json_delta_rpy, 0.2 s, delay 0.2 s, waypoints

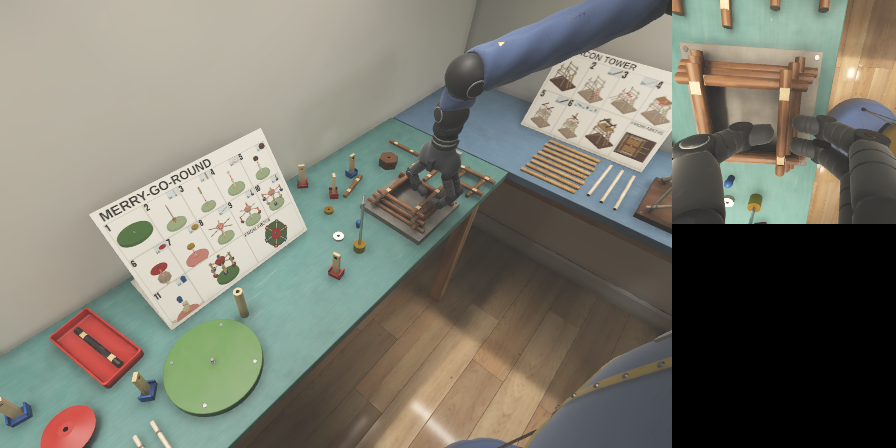R 711 -185 74, 0 0 -100, -97 -23 0, 19, tips 0 -23 159, 15 18 160, -15 18 160. Base. Camera 206 468 783, 57 -39 -72, -55 -84 1

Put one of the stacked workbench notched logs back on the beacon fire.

{"arm": {"position": {"x": 3.2, "y": -49.9, "z": 50.0}, "rotation": {"roll": 0.1, "pitch": -0.1, "yaw": -22.2}, "grip": 0.21, "thumb": {"thumb_x": 0.0, "thumb_y": -4.5, "thumb_z": -0.2}, "index": {"index_x": 0.0, "index_y": 7.8, "index_z": 0.0}, "middle": {"middle_x": 0.0, "middle_y": 7.8, "middle_z": 0.0}}, "base": {"forward": 0.1, "left": -0.7, "turn_left": 0.0}}
